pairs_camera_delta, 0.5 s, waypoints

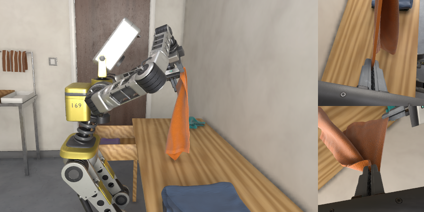R 107 -176 1141, 42 61 67, 2 -74 67, 3. L 99 -94 1351, 29 90 -32, -96 27 -9, 3. Base. Camera 1363, 5 -97 -24

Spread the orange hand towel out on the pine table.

R: position x=-18 y=+5 z=-2 rotation rx=-14.6 ry=-8.6 rz=-11.2 grip=-3 | L: position x=-23 y=-25 z=+6 rotation rx=+7.5 ry=-1.9 rz=-3.5 grip=-3 | base forward=+0 left=+0 turn_left=+0.0
